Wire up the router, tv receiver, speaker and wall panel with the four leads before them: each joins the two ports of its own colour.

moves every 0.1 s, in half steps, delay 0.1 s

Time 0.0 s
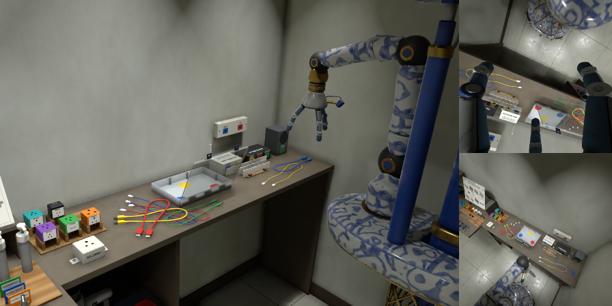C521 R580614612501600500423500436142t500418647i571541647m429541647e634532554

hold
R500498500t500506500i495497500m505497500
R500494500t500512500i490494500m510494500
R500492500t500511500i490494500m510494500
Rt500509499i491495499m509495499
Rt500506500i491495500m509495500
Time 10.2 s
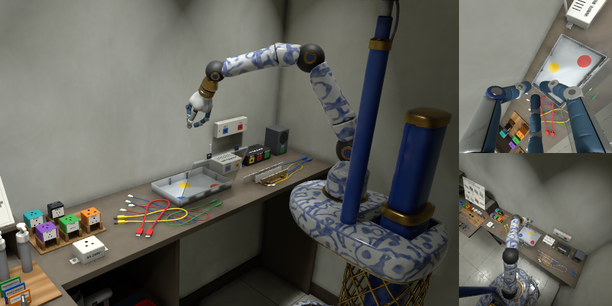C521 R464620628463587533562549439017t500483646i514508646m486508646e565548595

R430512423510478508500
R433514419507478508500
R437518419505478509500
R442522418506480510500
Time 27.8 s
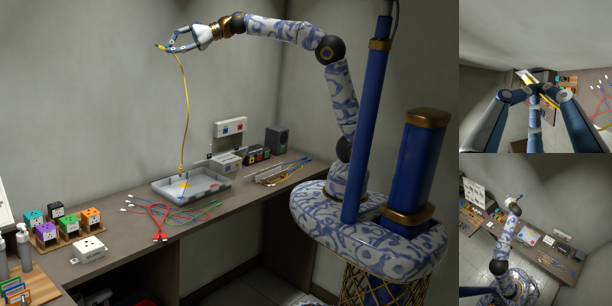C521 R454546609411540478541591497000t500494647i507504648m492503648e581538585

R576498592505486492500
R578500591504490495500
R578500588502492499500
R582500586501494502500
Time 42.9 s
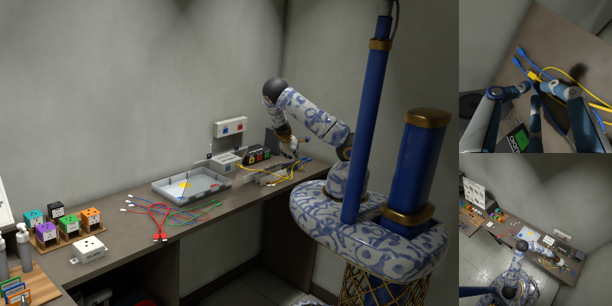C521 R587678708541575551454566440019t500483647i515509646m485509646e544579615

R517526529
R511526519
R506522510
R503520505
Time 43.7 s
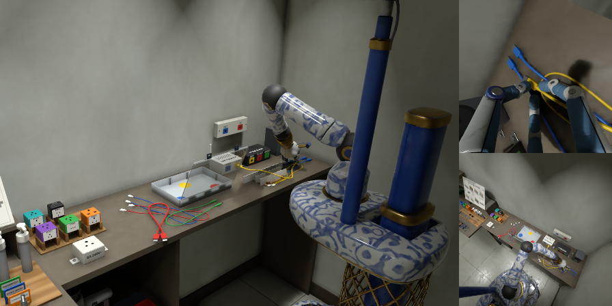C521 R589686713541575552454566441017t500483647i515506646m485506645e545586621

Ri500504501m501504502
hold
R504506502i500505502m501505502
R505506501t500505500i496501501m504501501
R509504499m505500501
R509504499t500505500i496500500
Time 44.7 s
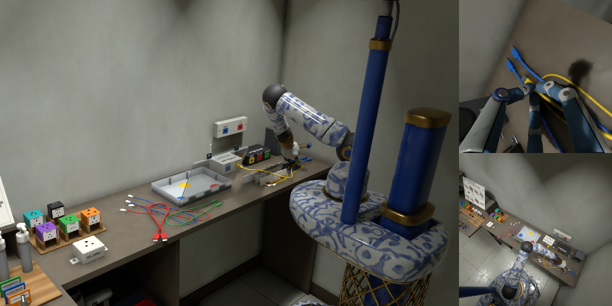C521 R591686713541575552454566441004t500490648i509504647m491503647e545586621

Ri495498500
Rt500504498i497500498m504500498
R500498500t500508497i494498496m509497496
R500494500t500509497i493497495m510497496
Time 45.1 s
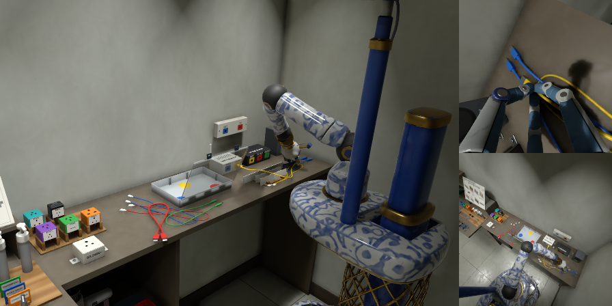C521 R591686713541575552454566441002t500491647i507503647m491504646e545586621

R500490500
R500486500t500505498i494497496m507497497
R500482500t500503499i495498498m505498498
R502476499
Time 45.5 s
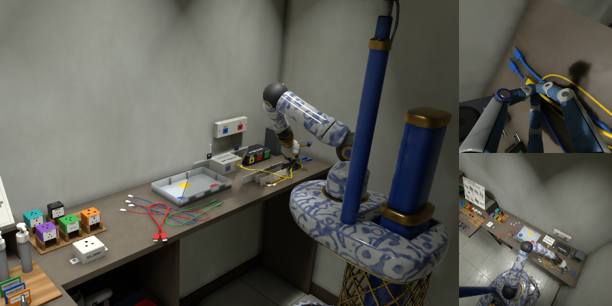C521 R591684713541575552454566441000t500493646i508504647m492505647e546584620

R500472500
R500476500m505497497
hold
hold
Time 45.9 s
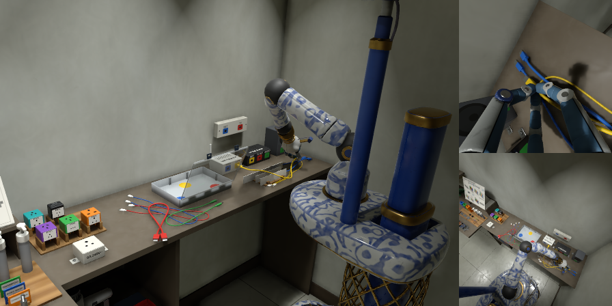C521 R591679713541575552453566441001t500493646i508504647m492505647e547580619

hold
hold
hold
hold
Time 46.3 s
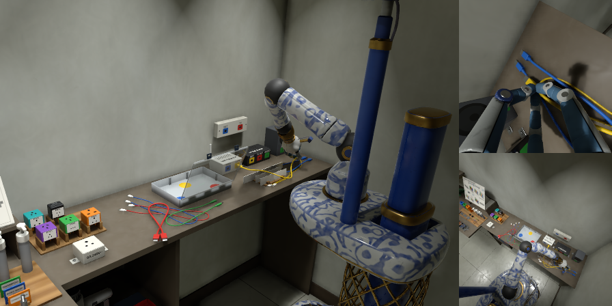C521 R591679713541575552454566441001t500493646i508504647m492505647e547581619

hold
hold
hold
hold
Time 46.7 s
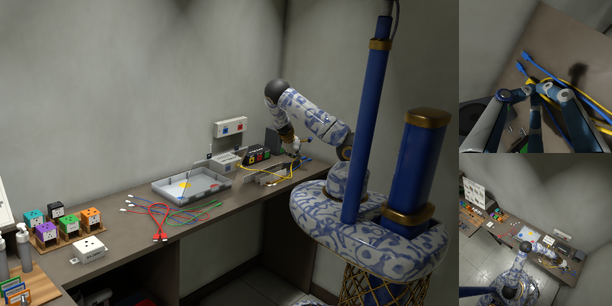C521 R591679713541575552454566441001t500493646i508504647m492505647e547581619

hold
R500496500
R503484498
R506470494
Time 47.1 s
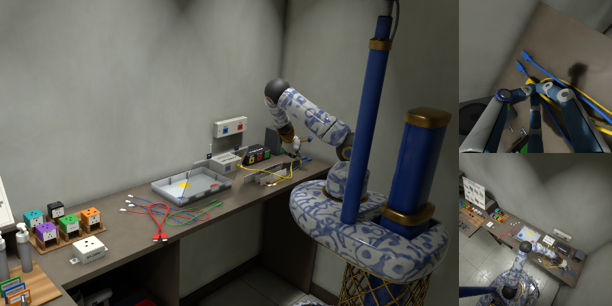C521 R591678712541575552454566441001t500493646i508504647m492505647e547579619

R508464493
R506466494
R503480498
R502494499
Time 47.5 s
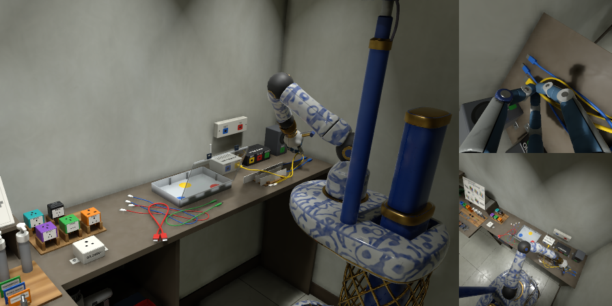C521 R592671711541575552454566441001t500493646i508504647m492505647e549574616

hold
hold
hold
hold
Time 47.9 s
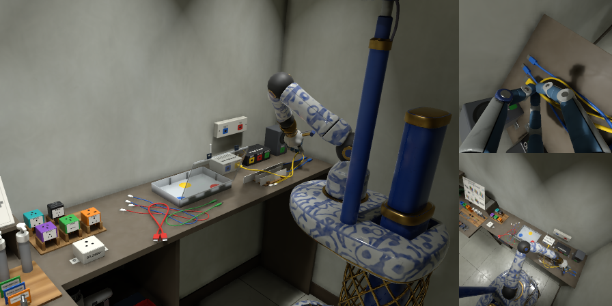C521 R592671711541575552454566441001t500493646i507504647m492505647e549574616

hold
hold
hold
R489500504500486500500
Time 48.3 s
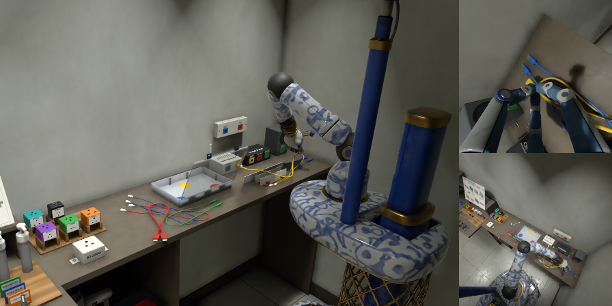C521 R592671711541575552454566441001t500493646i507504647m492505647e549574616

R478500506500472500500
R475502505500468500500
R475502505500466500500
R480504505500466500500
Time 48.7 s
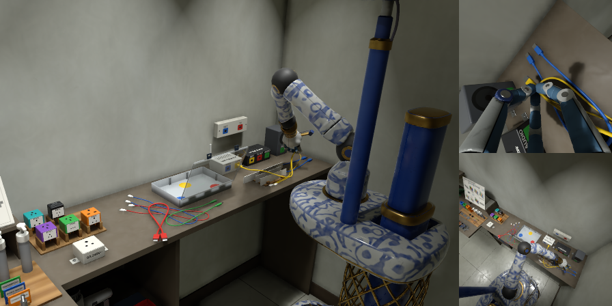C521 R587672713529575559469566432001t500493646i507504647m492505647e554569617

R481506507500466500500i494497497m506497497
R483508506500468500500t500504498i494497496m507496496
R483510506500468500500t500505498i493496496
R481510504500466500500m508496496e552478529
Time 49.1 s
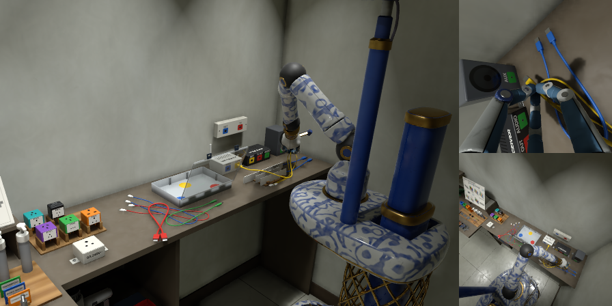C521 R582674714514575565487566426000t500493646i507504647m492504647e561565622

R483512506499466503500i492496496e557480533
R485514507499468503500i493496496m507496496e553490534
R484518505500468500500t500505497i492496495m508495495e547496532
R484522505500470500500e537504531
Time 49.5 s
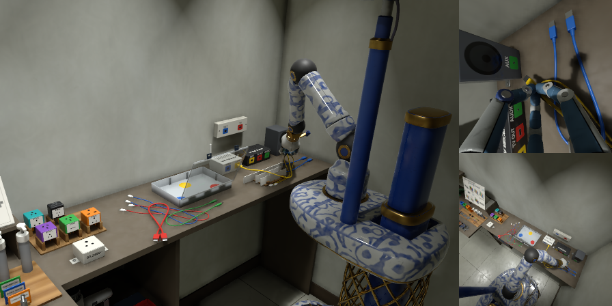C521 R577677715497575566505566425000t500494647i507504647m492504647e572563628

R484528505498478501500e525512530
R488530503498488501500
R492526502i492496496m508496496
R498514501t500499499i497499498m503499498
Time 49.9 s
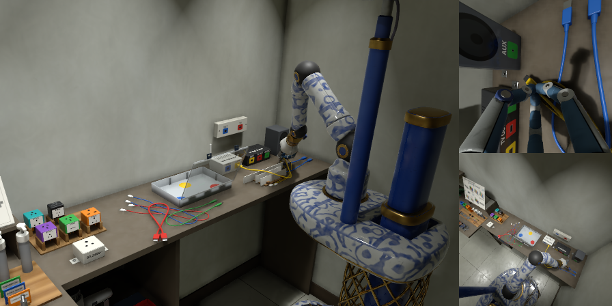C521 R574683716490576565513565426000t500494646i507504647m492504647e574566633

R500504500t500489500i507504499m494504499
Rt500483501i513508500m487507500
Rt500484501i514509500m487508500
hold
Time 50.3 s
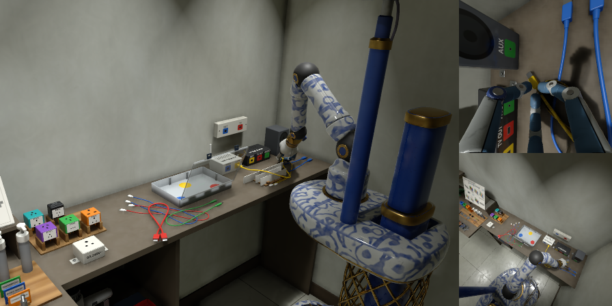C521 R574684716489576565513565425024t500479647i517510646m483510646e574567634

Ri505503501
Ri501501500m499501500
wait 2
Rt500503500i498498500m502499500
Rt500506500i496498500m504498500
Ri496498500m504498500
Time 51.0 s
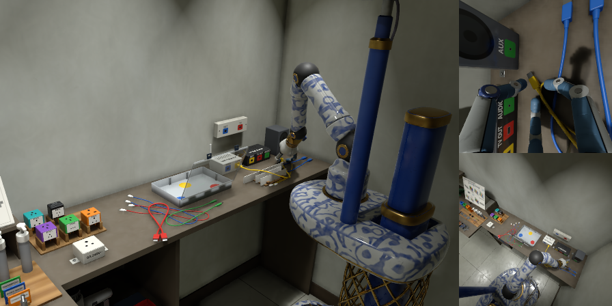C521 R574684716489576565513565425032t500476647i521512646m479512646e574567634

Rt500505500i496498500m504498500
Rt500501500i499499500m502499500
Rt500504498i496497498m504497498
R501498497t500501500i499499500m501499500
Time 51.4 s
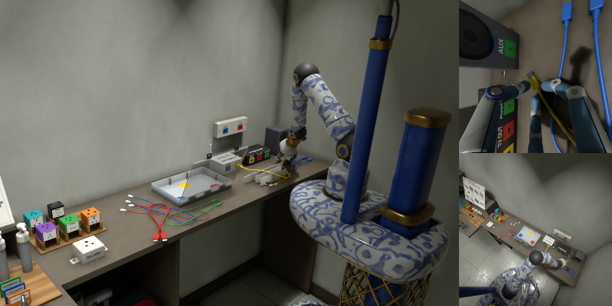C521 R574684716489576565513565425022t500482647i517510646m483510646e574567634

R502482492t500502499i498499499m502499499
R503466482t500504498i495497498m505497498
R506468471t500506498i493496497m507496497
R506478464t500505498
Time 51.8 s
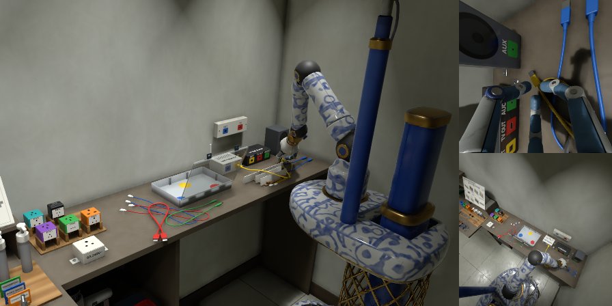C521 R575679713489576565513566426014t500485645i513508645m487508645e575561629

R504490476
Rt500494502i505503503m495503503
R500500500t500494503
hold
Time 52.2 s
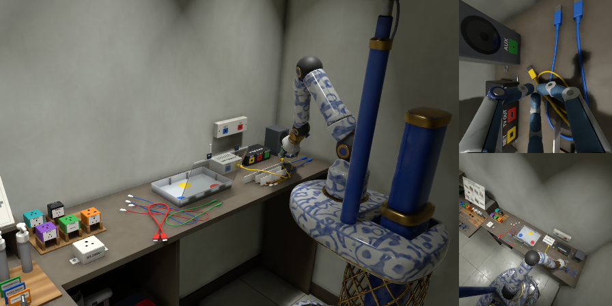C521 R576677709489576565513565426010t500486645i511506645m489507644e574560627

hold
hold
R501500506498506513500
R503502512494514525500
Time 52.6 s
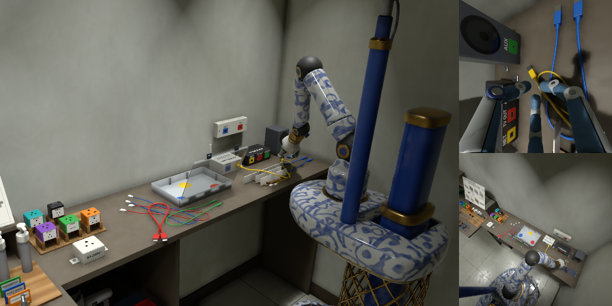C521 R576677709489576564512565425018t500483647i515508646m485509646e576559628

R507504515491516528500
R504504511491516528500
R503506510490516529500
R503508510490516529500
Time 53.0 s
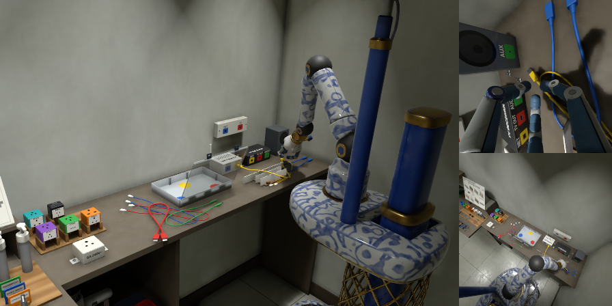C521 R576678712481576562488561421018t500483647i515508646m485509646e589559634

R504510507491516528500e563508523
R503510505493516527500
R502512503493512523500
R501516502494508517500
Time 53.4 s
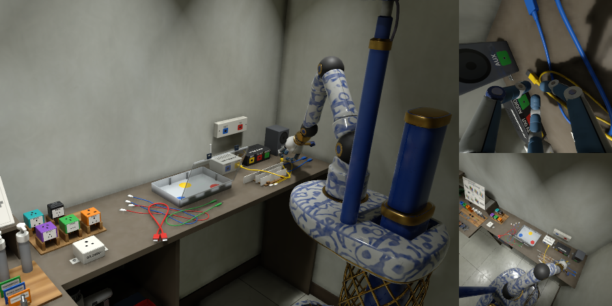C521 R577681714473575560466551421018t500483647i515508646m485509646e600561639

R501514502
R500510500
R503506498500500500500
R510504497
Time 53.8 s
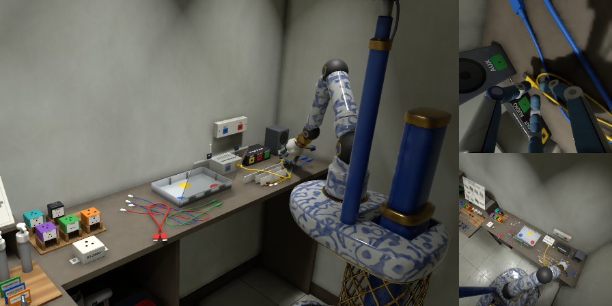C521 R576683714470575559462547421018t500483647i515508646m485509646e602563641

R514502496
R516502495
R517504494
R517506494
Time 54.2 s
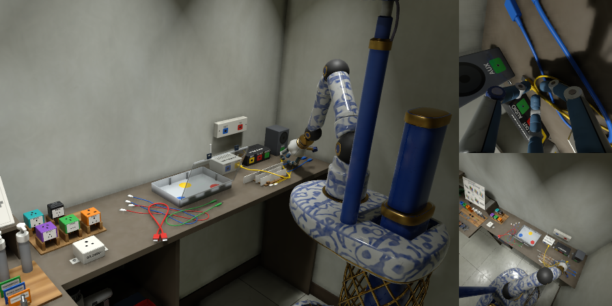C521 R580684713470575559462547421018t500483647i515508646m485509646e604563641

R521504492
R524502490
R528500488
R525500492
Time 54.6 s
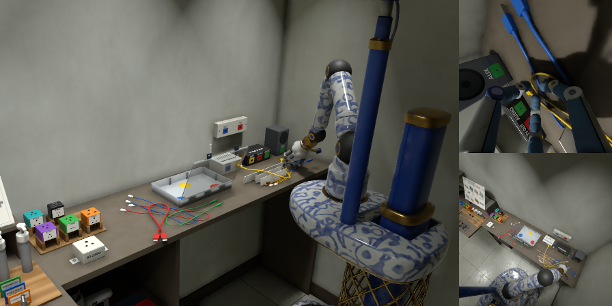C521 R584685711470575559462547421018t500483647i514508646m485509646e607563641

R516500495
R506496499
R502488499i502501501
R497480499501500497500
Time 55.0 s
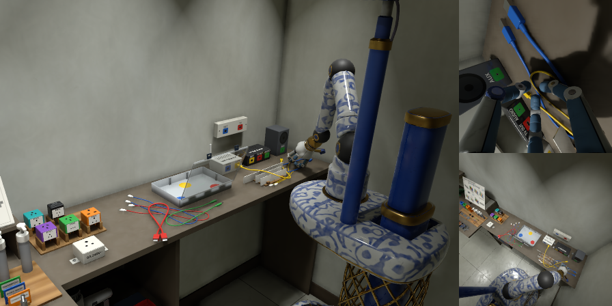C521 R587684710470575559462547421018t500483647i514509646m485509646e608562640

R487472501502502485500i501500500
R474472499502502473500
R462478499504502467500i499500500
R461488500504504465500
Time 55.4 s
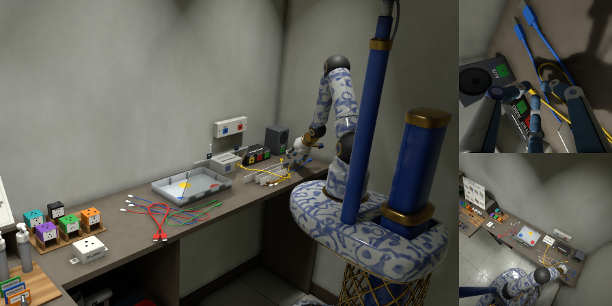C521 R584679710481577561468553422019t500483647i515509647m485509646e593557634

R456494501506504464500
R453496500506504464500
R455500499506504466500
R458500500504504472500
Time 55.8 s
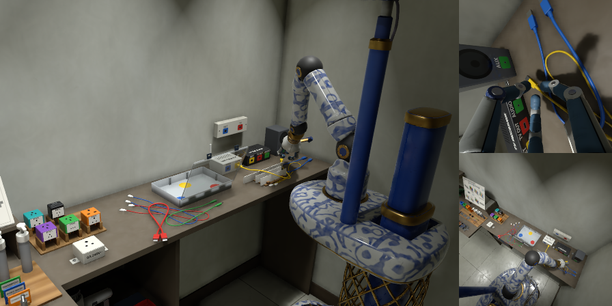C521 R576678710502577563482563424018t500483647i515509647m485509646e564563623

R472498500503502482500
hold
hold
hold
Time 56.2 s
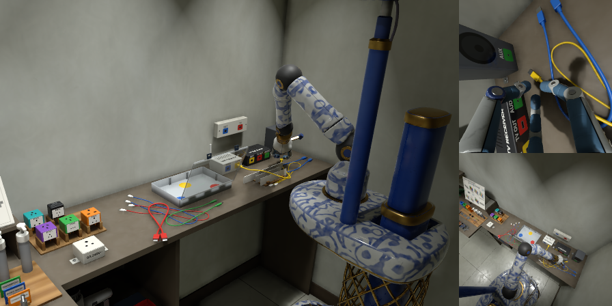C521 R572677710511575565488566426018t500483647i515509647m485509646e555567618

hold
hold
hold
R500502500
hold
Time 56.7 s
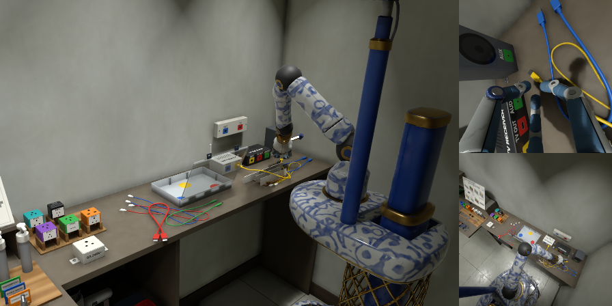C521 R571678710511575565488566426018t500483647i515509647m485509646e555568618

hold
hold
R503512512
R505522525
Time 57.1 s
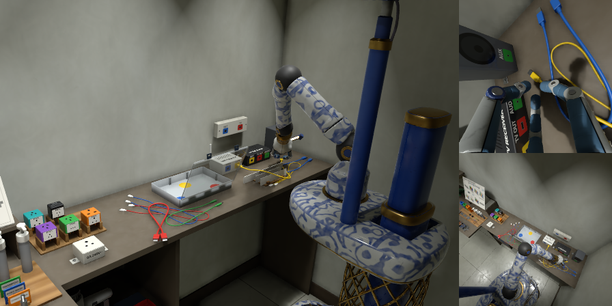C521 R572679711511575565488566426018t500483647i515509647m485509646e555569619

R504526523
R501524513500498500500
R501520509
R502518503
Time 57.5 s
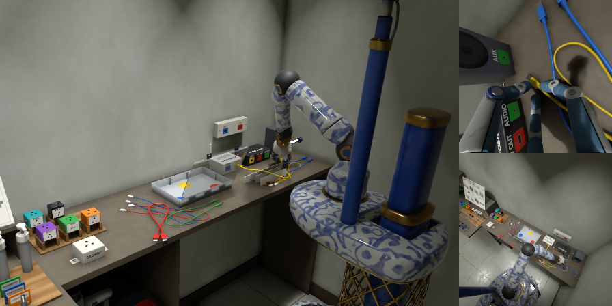C521 R572684715511575565489566425018t500483647i515509647m485509646e555573624

R501516502
R500516500t500503500i497498500m502499501
R500514500t500506500i496498500m504498500
hold
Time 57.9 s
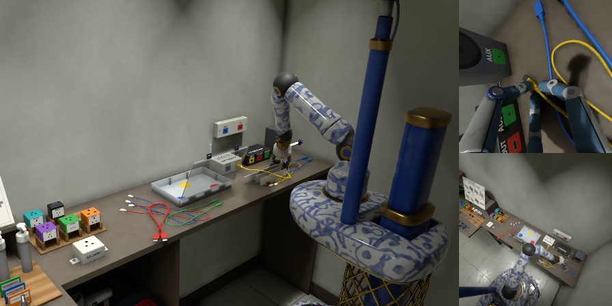C521 R572687715511575565489566426012t500485647i513504646m487504646e554576625

R501510502t500506500i496501501m504501501
R501510502t500500499i496501501m503501501
Ri498503501m503501501
R499510503t500505498i498502500m502502500
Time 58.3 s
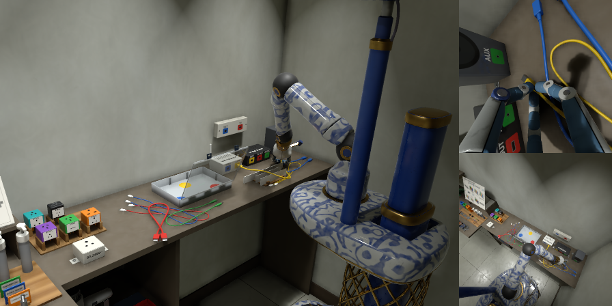C521 R572687715511575565489566426006t500486647i510501646m490502646e554576625

Rt500509497i494501497m505501498
Ri493501497m505501497
R499504503
R500498500t500508497m505500498
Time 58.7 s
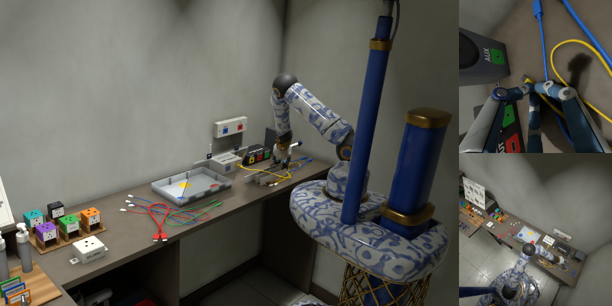C521 R572687715511575565489566426004t500489647i509502645m491503645e554576625

R500492500
R500486500
R500480500
R500476500
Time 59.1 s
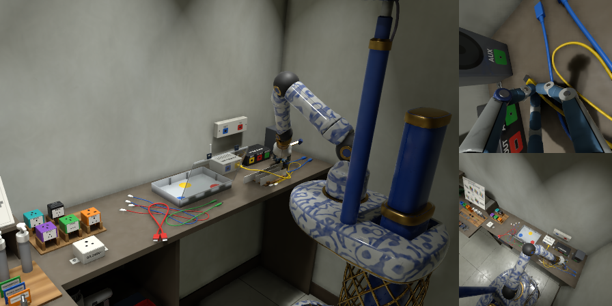C521 R572684715511575565489566426001t500493646i508504645m491505646e555574624

R500474500
R500474500
R500482500
hold
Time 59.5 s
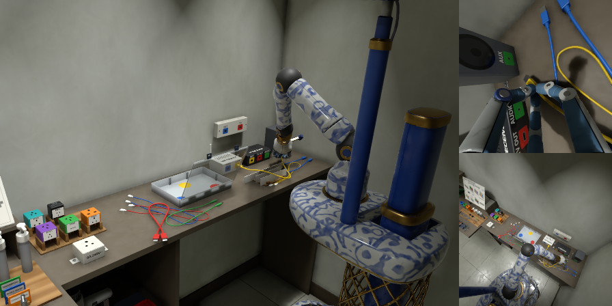C521 R572679715511575565488566425001t500493645i508504645m491505646e557570622

hold
hold
R529480494500506500500
R556458488499510498500
R559438478499512498500
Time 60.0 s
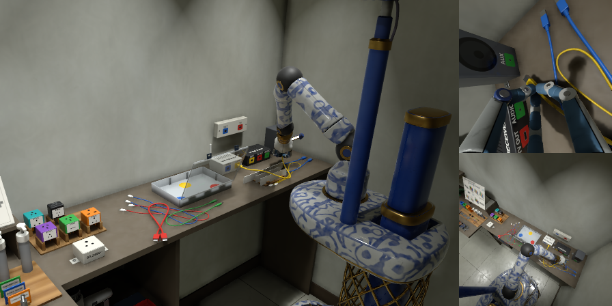C521 R577676714513575564486566426001t500493645i508504645m491505646e559566621

R546428468502510499500
R513426455
R476430449503496501500
R445442451504488500500
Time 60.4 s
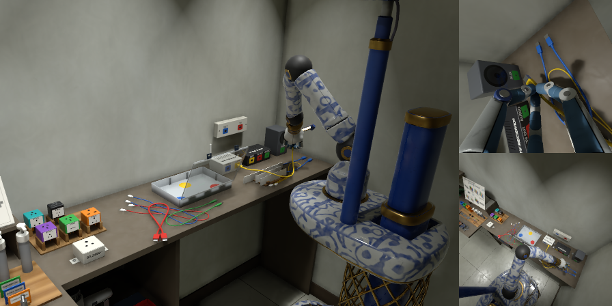C521 R583661706516575565483566427001t500493645i508504645m491505646e563554607

R427456455504480500500
R415470467504474500500
R414482477504470500500
R418494488504466502500e517486497
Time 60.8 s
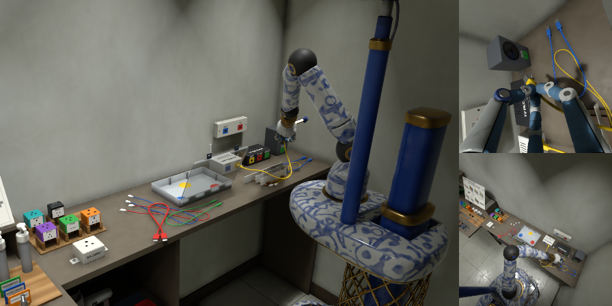C521 R566652698505572569495569428001t500493645i508504645m491505646e562550595

R430506495504464502500e525488518
R443514502505464501500e524494532
R449522500505464501500
R462530499503464501500
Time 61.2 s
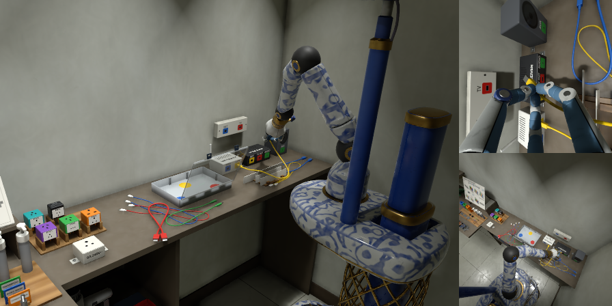C521 R551654697486570570514572431001t500493645i508504645m491505646e566548600

R474540495503464501500
R490552483503464501500
R503562470501464502500
R511570468499468503500
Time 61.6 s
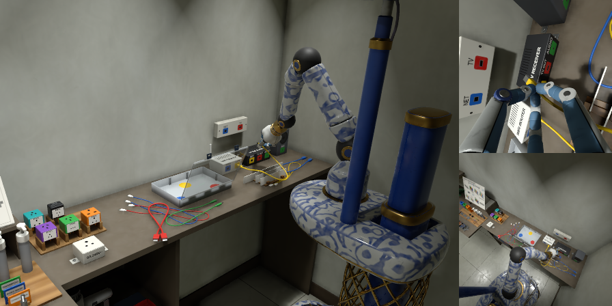C521 R546664694468569565532573439001t500493645i508504645m491505646e568552611

R512570474498474501500
R500556493500484500500
R489536509500492500500
R490518511
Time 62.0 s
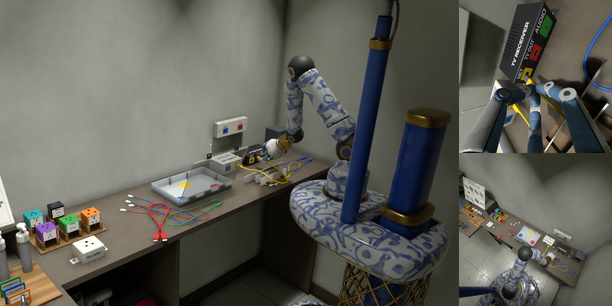C521 R546677690457568559541573445001t500493645i508504645m491505646e564561620

hold
hold
hold
R500500500
